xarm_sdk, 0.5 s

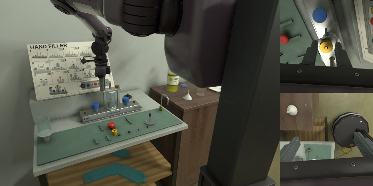R 420 -332 362, -1 0 -100, -96 -26 1, 110. L 550 282 173, 0 0 -100, 96 -28 0, 34. Camera -404 382 531, 88 -28 -39, -31 -95 1
right.set_servo_cartesian([419.9, -332.1, 362.4, 179.7, 0.3, -74.8])
right.set_gripper_position(850)
left.set_servo_cartesian([550.2, 282.4, 172.9, 179.8, -0.2, 74.0])
left.set_gripper_position(262)

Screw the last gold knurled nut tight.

right.set_servo_cartesian([419.9, -331.9, 362.5, 179.7, 0.3, -74.8])
left.set_servo_cartesian([549.6, 282.8, 172.6, 180.0, 0.2, 137.0])
